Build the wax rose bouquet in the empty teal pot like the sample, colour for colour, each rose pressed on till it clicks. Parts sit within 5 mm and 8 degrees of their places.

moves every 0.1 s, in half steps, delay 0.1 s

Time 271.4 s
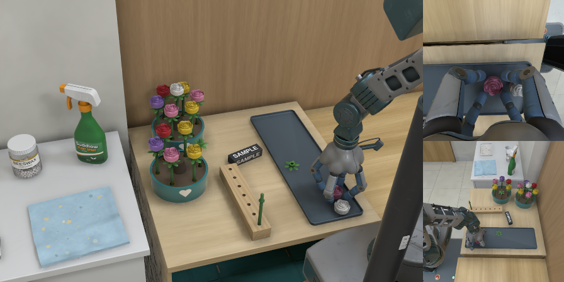C539 R587756518500600500450500414050t500465657i535500657m500534657r465500657e621633490

Rt500505500i495500500m500495500r505500500
Rt500512500i489500500m500489500r511500500
Rt500512500i489500500m500489500r511500500
Rt500502500i498500500m500498500r502500500
Rt500502498i495500497m500494497r505500497
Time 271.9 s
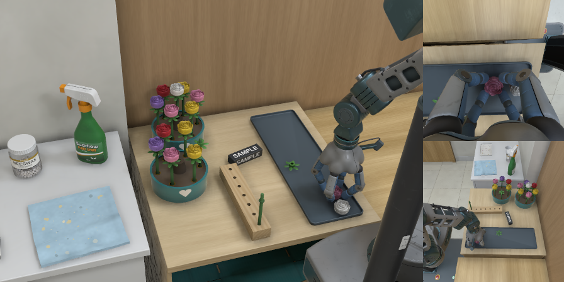C539 R587755518500600500450500414036t500473658i528500658m500528658r472500658e622633490

Rt500506496i489500494m500488494r511500494
Rt500509495i486500493m500486493r514500493
Rt500508496r513500494
hold
Ri487500495
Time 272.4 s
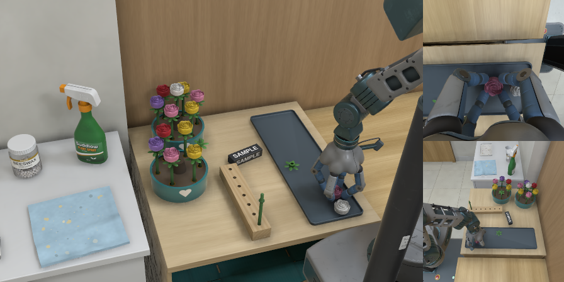C539 R587756518500600500450500414034t500474656i527500656m500527657r473500656e621633490

hold
R500498500
R500490500
R500478500
R500466500
R494460501500498500500
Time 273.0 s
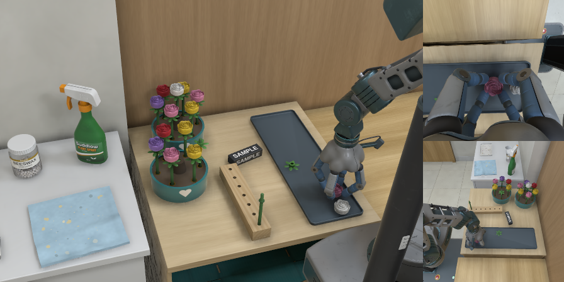C539 R587753518500600500450500414034t500474656i527500656m500527657r473500656e623633488

R467456506500494500500
R434454511500488500500
R412456515499482497500
R407458516498476499500
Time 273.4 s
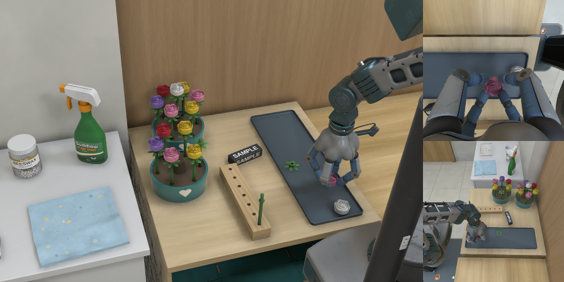C539 R580744519499600500454500411034t500474656i527500656m500527657r473500656e625632486

R403462518500474500500e449510525
R401464517500472500500e444512525
R399464516500470500500e439514526
R398464517502470501500
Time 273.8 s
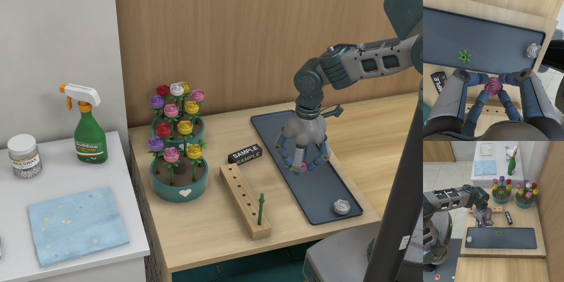C539 R562736522500600500469500405034t500474656i527500656m500527657r473500656e613634492

R401466517502470501500
R401468517499470502500
R398468517499470502500
R398468517502470501500
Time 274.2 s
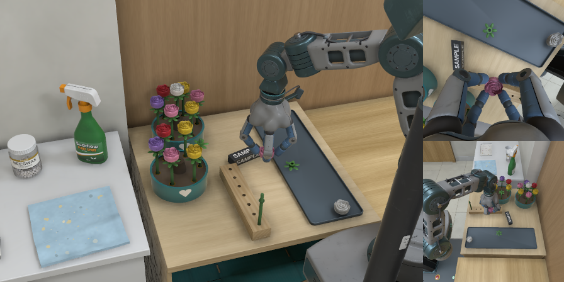C539 R538728526500600500494500400034t500474656i527500656m500527657r473500656e598637497

R399470516502472501500
R398472517500474500500
R398474517500476500500
R402478515502478501500
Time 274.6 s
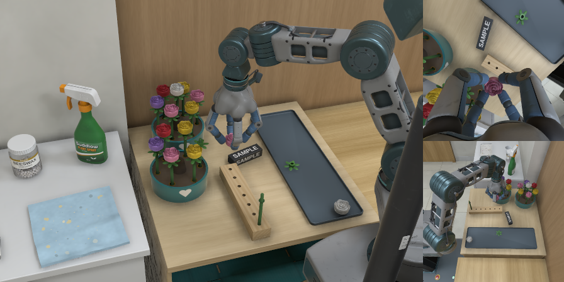C539 R516721530501600499515499401034t500474656i527500656m500527657r473500656e580642502

R423488513502486501500
R447496510
R472500505
hold
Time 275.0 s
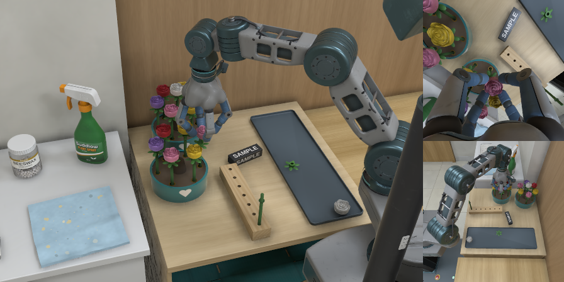C539 R499718532501600500526499403034t500474656i527500656m500527657r473500656e565648504

hold
hold
R500502500
R500504500t500506498
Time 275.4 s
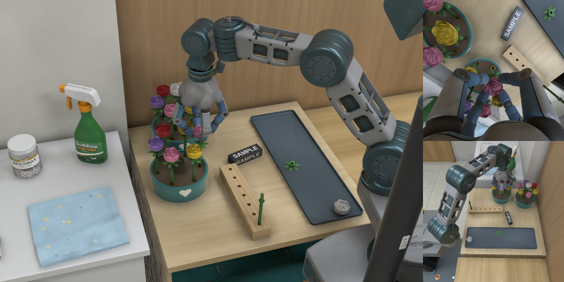C539 R498718532500600500526500403034t500474656i527500656m500527657r473500656e564648504

R500506500
R500508500
R500510500
R502512501
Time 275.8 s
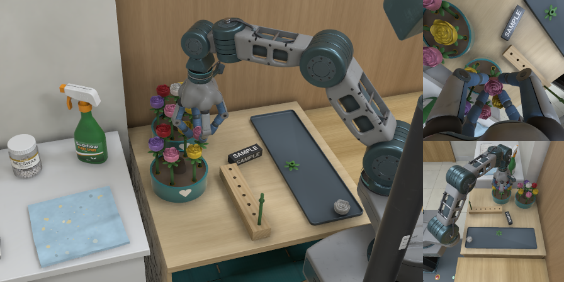C539 R497719532500600500526500403035t500473656i527500657m500527656r473500656e563648504

R502512501
R500508500
R500504500
R499504502
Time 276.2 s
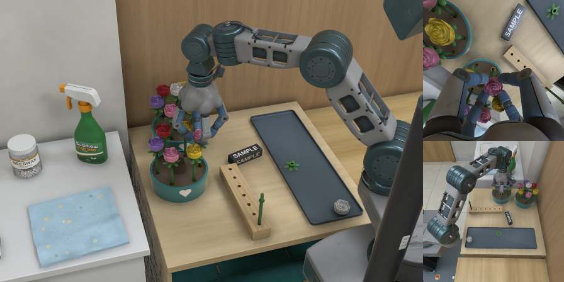C539 R497722532500600500526500403035t500473656i527500657m500527656r473500656e563649505

R501508503
R500512500
R501512498
R500514500
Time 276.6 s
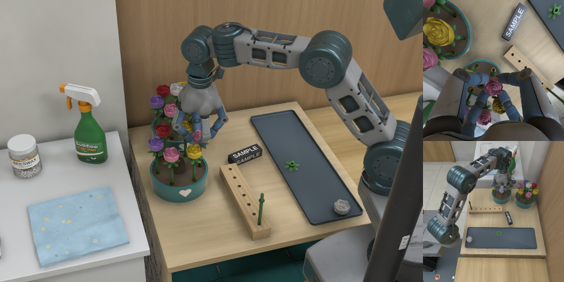C539 R497723533500600500526500403034t500473656i527500656m500527656r473500656e563649505

hold
R500500500500500500500
hold
hold
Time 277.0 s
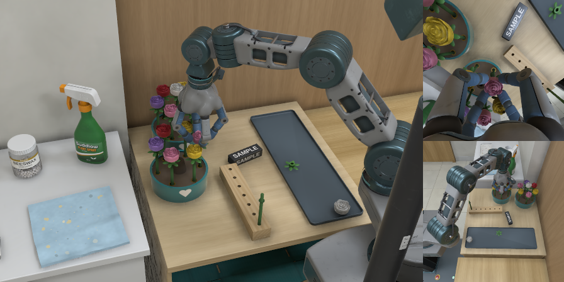C539 R497723533500600500525500403034t500473656i527500656m500527656r473500656e563649505

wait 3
Rt500505498i490499496m500490496r509499496
Rt500502499i497500499m500497499r503500499
R500502500t500499500i501500500m500501500r499500500
Rt500497500i503500500m500503500r497500500
Rt500496500i504500500m500503500r496500500
hold
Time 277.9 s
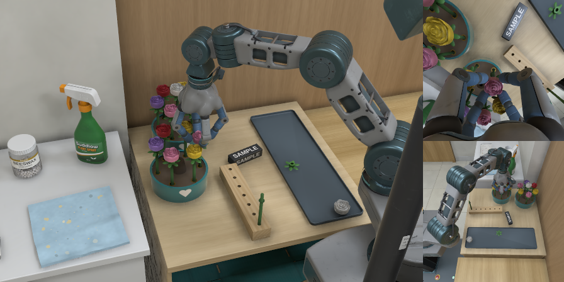C539 R497723533500600500526500403038t500471656i529500657m500529656r471500656e563649505

Rt500497500m500503500
Rt500498501i502500501m500503501r498500501
Rt500498501r498500501
Ri502500501m500502501
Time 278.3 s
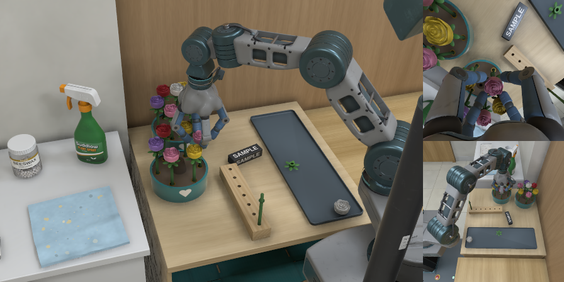C539 R497723533500600500526500403045t500468657i532500657m500532656r468500656e563649505

Rt500499500i501500500
Rr499500500
hold
R500496500
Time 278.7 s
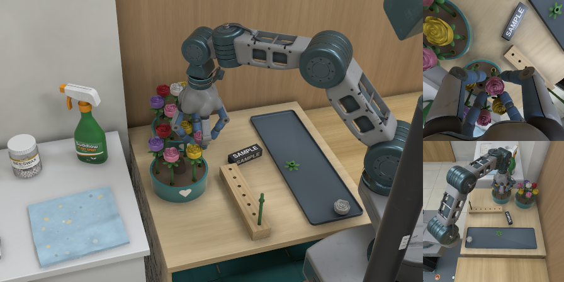C539 R497723533500600500526500403049t500466657i534500657m500534657r466500657e563649505

R500480500
R500462500
R502454501
R500458500
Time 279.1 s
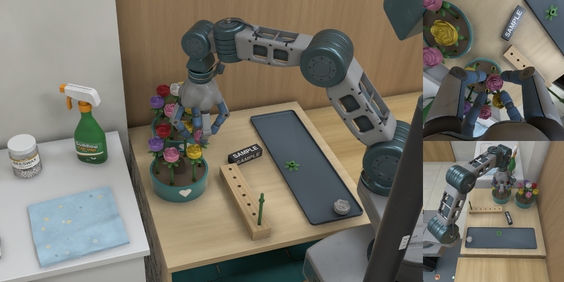C539 R497719533500600500526500403049t500466657i534500657m500534658r466500657e564648504

R500474500
R500492500
hold
hold
R512500482500504500500t500511500i488500500m500488500r511500500
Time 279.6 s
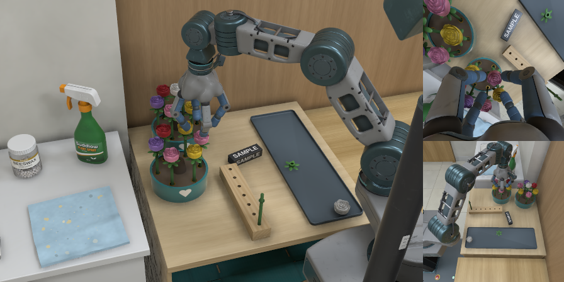C539 R497713533500600500525500403049t500466657i534500657m500534658r466500657e564647504

R528502463500510500500
R547502442500520500500t500512500i488500500m500487500r512500500
R556504429500528500500t500502499i497500499m500496499r504500499
R558504426500534500500t500506498i492500497m500491497r508500497
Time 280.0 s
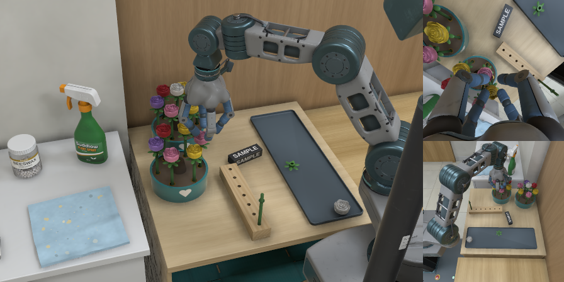C539 R503714525500600500518500402026t500477657i523500657m500522658r476500657e570643500

R557504428498536499500t500501500i498500499m500497499r502500499
R556506429498536499500t500505499i493500498m500493498r506500498
R555506431498536499500t500506497i490500496m500490495r510500496
R556508429498536499500t500499501i502500501m500501501r498500501
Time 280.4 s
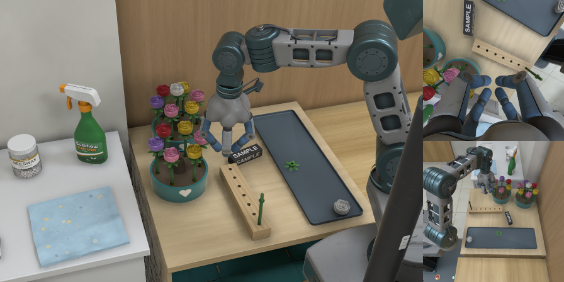C539 R515715510500600501492501400016t500481656i518500656m500516656r481500656e585637493

R556510429498536499500t500501500i499500500m500498500r501500500
R558512426498534499500t500497501i504500502m500504502r496500502
R555514426498530499500t500502499i496500499m500497499r504500499
R545516441498522499500t500499501i502500501m500503501r498500501
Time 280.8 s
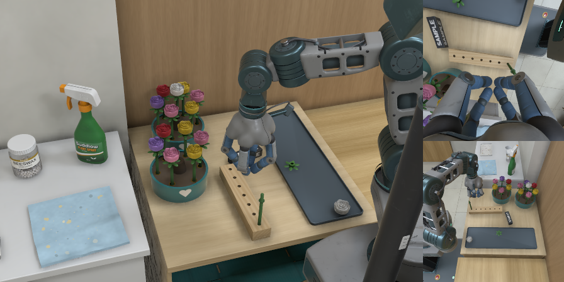C539 R528717494500600501466501406011t500483656i515500655m500513655r484500655e597633488

R532518461498512499500t500503499i497500498m500497498r503500498
R515512481t500506497i492500496m500492496r508500496
Rt500507497i490500495m500490495r510500495
hold
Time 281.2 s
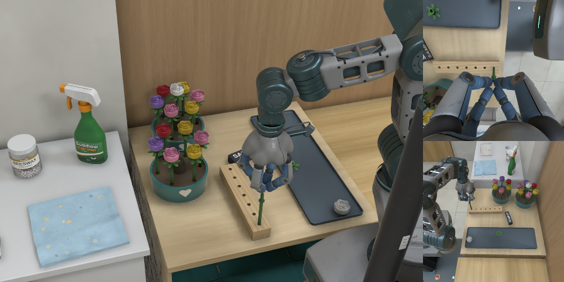C539 R535721485500600501456500410007t500486655i513500654m500511654r487500654e603632487

Rt500494504i508500504m500508504r493500504
R498502499i508500504
R498514499
R497528501
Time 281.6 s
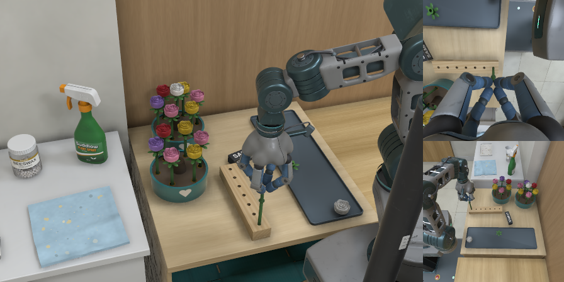C539 R535721485500600500456500410013t500483657i516500656m500515656r484500656e603632487

R497534501
R498536499m500501500
R500526500
R502516501
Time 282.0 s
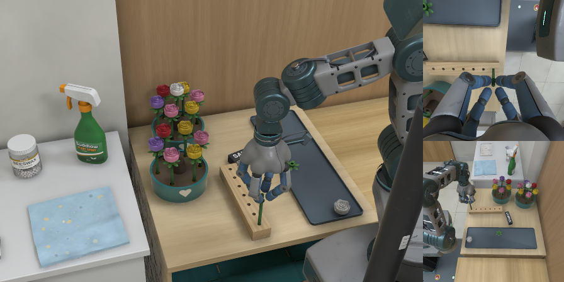C539 R534726485500600500456500410017t500482658i519500657m500518657r482500657e600633487

R500506500
hold
hold
hold
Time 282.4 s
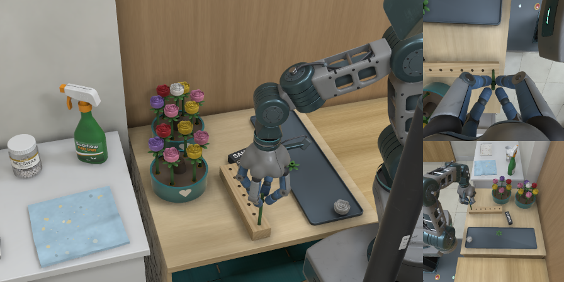C539 R534730485500600500456500410018t500482658i519500657m500518657r482500657e599633487

Rt500506499i496500500m500495500r504500500
hold
Rt500505500i495500500m500495500r504500500
Rt500504500i495500500m500495500r504500500
Rt500504500i495500500m500495500r504500500
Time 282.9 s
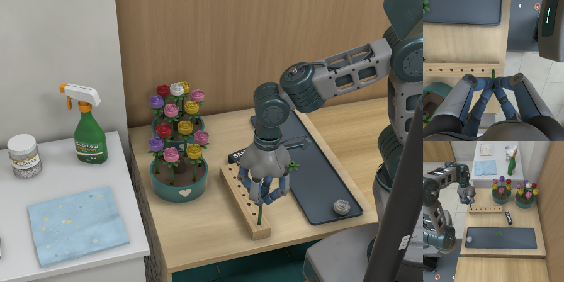C539 R534729485500600500456500410007t500488657i514500657m500514657r486500657e599633487

Rt500501500i495500500m500499500r504500500
Rt500499500i500500499m500500499r505500500
Rt500501499i498500499m500497499r501500500
Rt500505498i493500497m500492497r504500497
Rt500506497i491500496m500491496r506500496
Rr507500496
